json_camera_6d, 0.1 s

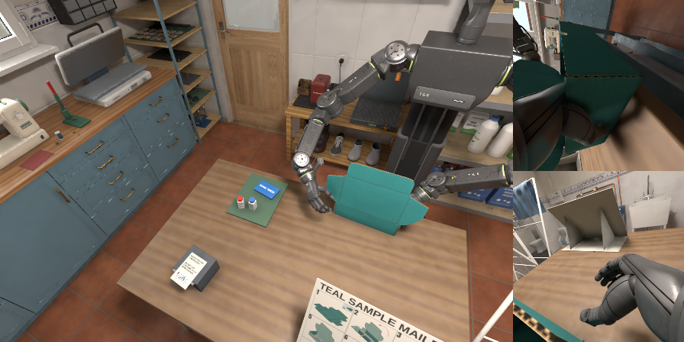R 288 126 1044, 80 58 14, -39 69 -62, 49, tips 13 8 105, 17 70 105, 3 70 105, -11 70 102, -23 72 92. L 576 193 1081, -18 97 16, 91 23 -34, 4, tips 10 -30 104, 18 -46 104, 4 -48 103, -10 -49 101, -23 -48 92. Base. Camera 1832, -9 -69 -71
{"right": {"position": [0.288, 0.126, 1.044], "rotation": [0.457, -0.438, -0.774, -0.387, 0.685, -0.616], "gripper": 0.049, "thumb": [0.013, 0.008, 0.105], "index": [0.017, 0.070, 0.105], "middle": [0.003, 0.070, 0.105], "ring": [-0.011, 0.070, 0.102], "little": [-0.023, 0.072, 0.092]}, "left": {"position": [0.576, 0.193, 1.081], "rotation": [0.371, -0.085, 0.925, 0.910, 0.228, -0.345], "gripper": 0.004, "thumb": [0.010, -0.030, 0.104], "index": [0.018, -0.046, 0.104], "middle": [0.004, -0.048, 0.103], "ring": [-0.010, -0.049, 0.101], "little": [-0.023, -0.048, 0.092]}, "base": [0.000, 0.000, 0.000]}

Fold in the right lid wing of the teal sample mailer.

{"right": {"position": [0.274, 0.137, 1.050], "rotation": [0.490, -0.414, -0.767, -0.387, 0.685, -0.618], "gripper": 0.049, "thumb": [0.013, 0.009, 0.104], "index": [0.017, 0.070, 0.105], "middle": [0.003, 0.070, 0.105], "ring": [-0.011, 0.070, 0.102], "little": [-0.023, 0.072, 0.092]}, "left": {"position": [0.576, 0.200, 1.087], "rotation": [0.370, -0.074, 0.926, 0.909, 0.235, -0.344], "gripper": 0.000, "thumb": [0.016, -0.059, 0.089], "index": [0.017, -0.033, 0.098], "middle": [0.004, -0.044, 0.102], "ring": [-0.010, -0.049, 0.101], "little": [-0.022, -0.046, 0.091]}, "base": [0.000, 0.000, 0.000]}
